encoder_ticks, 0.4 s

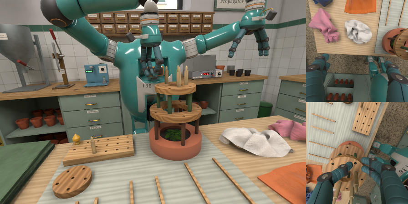R joints 113 51 -75 104 -65 92 58, 386 -57 1106, -5 2 -100, -94 -35 4, 19, tips 0 -18 146, 12 18 147, -12 17 146. L joints 99 92 -60 110 -66 106 -45, 370 337 1157, 0 0 -100, 0 -100 0, 126, tips 0 75 145, 12 -74 147, -12 -74 147. Torso joints 480. Base. Camera 900 -151 1160, -94 17 -30, 19 98 -4
3331,2626,1200,3232,1305,3092,2709,19,0,-18,146,12,18,147,-12,17,146,3169,3099,1364,3302,1301,3257,1541,126,0,75,145,12,-74,147,-12,-74,147,480,0,0,2048

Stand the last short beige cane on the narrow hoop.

3240,2761,1153,3315,1232,3041,2617,19,0,-19,146,12,18,147,-12,17,146,3168,3098,1363,3302,1301,3257,1541,126,0,75,145,12,-74,147,-12,-74,147,480,0,0,2048
